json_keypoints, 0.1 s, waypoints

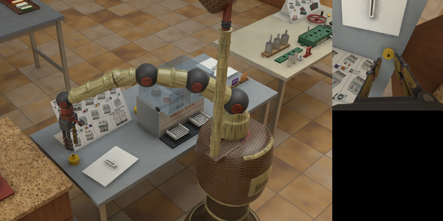R 566 613 130, -1 -1 -100, -40 92 0, 40. Base. Camera -985 1368 1616, 59 -53 -61, -66 -75 1
{"arm": {"points": [566.5, 614.1, 249.6, 577.8, 585.7, 129.8, 553.6, 640.5, 129.5]}, "base": [0.0, 0.0, 0.000]}

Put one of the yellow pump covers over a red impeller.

{"arm": {"points": [566.0, 620.7, 219.5, 579.0, 594.0, 99.5, 554.3, 648.5, 99.6]}, "base": [-0.1, 0.6, 0.000]}
